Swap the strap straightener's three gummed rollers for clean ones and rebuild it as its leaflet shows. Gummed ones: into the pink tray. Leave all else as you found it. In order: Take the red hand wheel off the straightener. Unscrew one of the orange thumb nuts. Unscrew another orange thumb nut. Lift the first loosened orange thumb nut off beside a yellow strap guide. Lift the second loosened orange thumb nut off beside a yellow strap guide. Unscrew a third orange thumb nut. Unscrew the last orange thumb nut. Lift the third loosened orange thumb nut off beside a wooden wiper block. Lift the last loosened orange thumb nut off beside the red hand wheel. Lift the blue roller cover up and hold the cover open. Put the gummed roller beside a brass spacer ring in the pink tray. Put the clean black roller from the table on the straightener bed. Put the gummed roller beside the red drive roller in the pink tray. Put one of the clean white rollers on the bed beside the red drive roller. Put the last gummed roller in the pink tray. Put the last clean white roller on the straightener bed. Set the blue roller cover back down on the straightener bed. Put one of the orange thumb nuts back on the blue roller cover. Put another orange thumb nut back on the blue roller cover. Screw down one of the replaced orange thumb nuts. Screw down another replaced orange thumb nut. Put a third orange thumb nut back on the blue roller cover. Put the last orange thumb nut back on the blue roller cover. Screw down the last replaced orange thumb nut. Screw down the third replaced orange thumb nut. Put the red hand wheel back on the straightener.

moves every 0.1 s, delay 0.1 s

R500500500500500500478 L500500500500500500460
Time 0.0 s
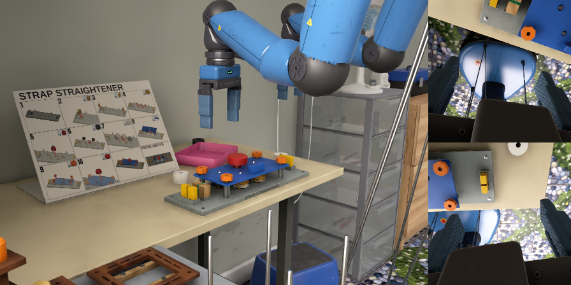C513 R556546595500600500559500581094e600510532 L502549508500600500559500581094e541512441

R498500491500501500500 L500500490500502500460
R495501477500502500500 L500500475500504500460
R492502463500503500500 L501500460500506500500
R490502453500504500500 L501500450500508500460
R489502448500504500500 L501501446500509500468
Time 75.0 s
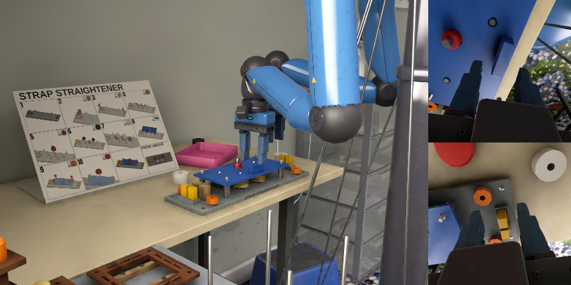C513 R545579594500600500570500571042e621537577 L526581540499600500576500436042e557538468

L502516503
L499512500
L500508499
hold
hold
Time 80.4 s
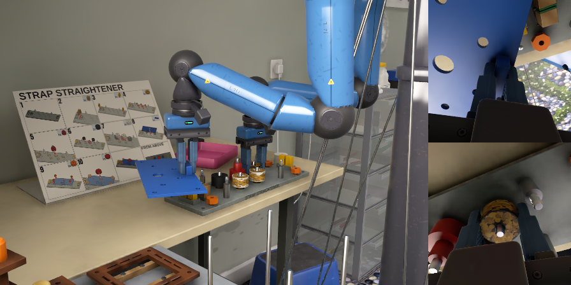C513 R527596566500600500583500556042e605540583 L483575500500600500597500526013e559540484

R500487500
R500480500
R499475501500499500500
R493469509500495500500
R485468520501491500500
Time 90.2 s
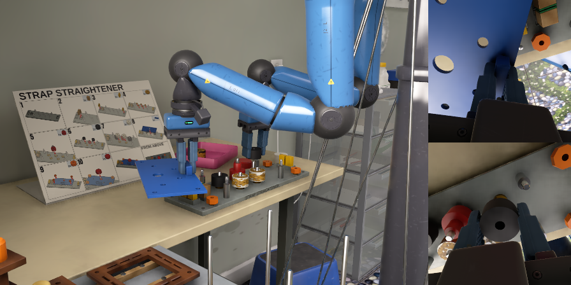C513 R527583566494599508583500556043e606540583 L483575500500600500597500526013e559540484

R500503499
R500507499
R500509500
R500509500
R501509500
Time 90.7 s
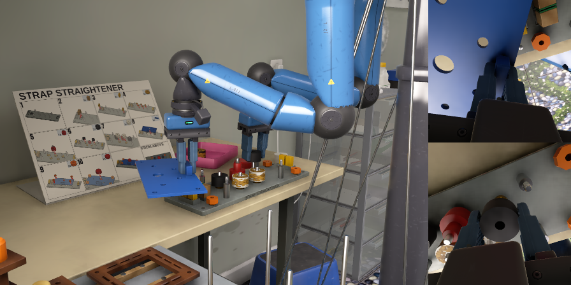C513 R527586566494599508583500556043e606540583 L484575500500600500597500526013e559540484

R501514500
R501519500
R500521501
R500513501
R500509501
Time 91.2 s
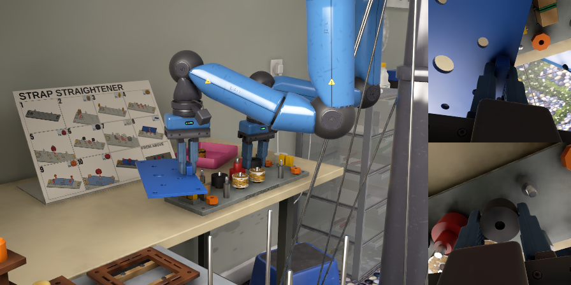C513 R527592566494600508583500556043e607540584 L484576500500600500597500526013e559540484

R500506501
R500504501
R499503501
hold
hold
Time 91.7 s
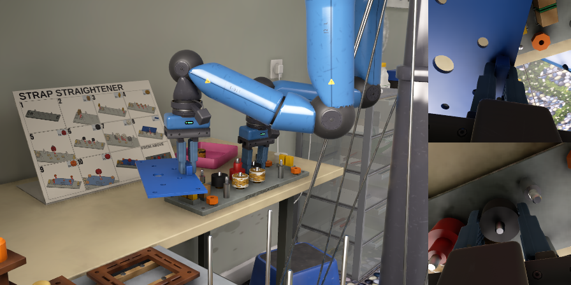C513 R527595566494599508583500556043e607540584 L484575500500600500597500526013e559540484

R500500500
hold
hold
hold
hold
hold
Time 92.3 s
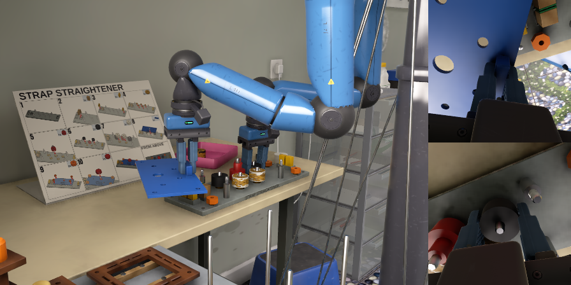C513 R527595566494599508583500556043e607540584 L484575500500600500597500526013e559540484

hold
hold
R500500500500500500514
hold
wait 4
R500498500
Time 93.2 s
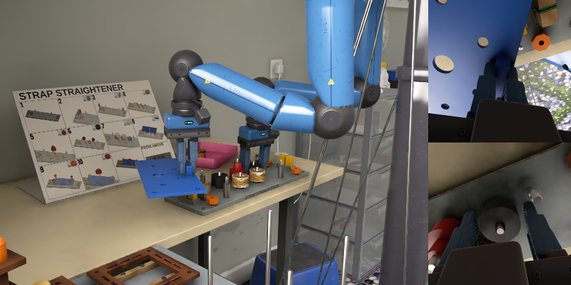C513 R527595566494599508583500556057e607540584 L483575500500600500597500526013e559540484

R500494501
R500488501
R500482501
R501478497499499499500
R502477483498494498500
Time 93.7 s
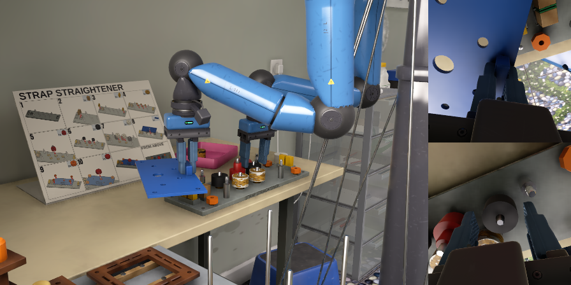C513 R527589566494600508583500556057e607540584 L484575500500600500597500526013e559540484

R504482471496489496500
R504499468495487495500
R504516473495488496500
R502523484497493498500
R501523496
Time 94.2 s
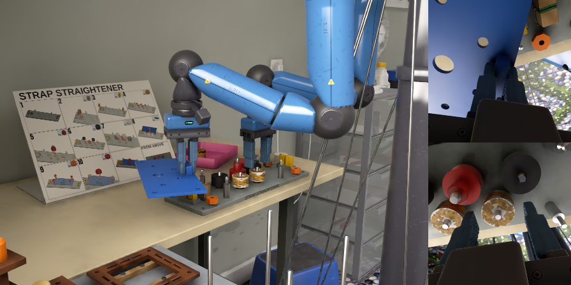C513 R528588552500600500571500571057e602540582 L483575500500600500597500526013e559540484

R501519500
R501514501
R500507500
hold
hold
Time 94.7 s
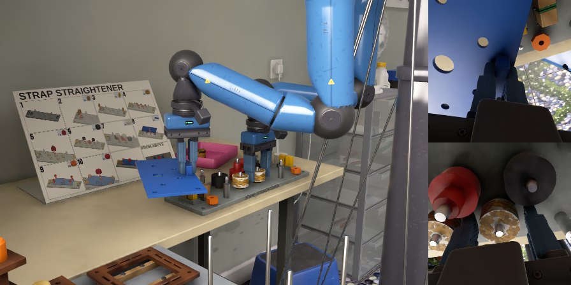C513 R529596552500600500570500571057e602540583 L484575500500600500597500526013e559540484

hold
R500499500500500500460
R500499500500500500460
R500500500500500500460
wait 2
R501499500500500500460
R501498500500500500490
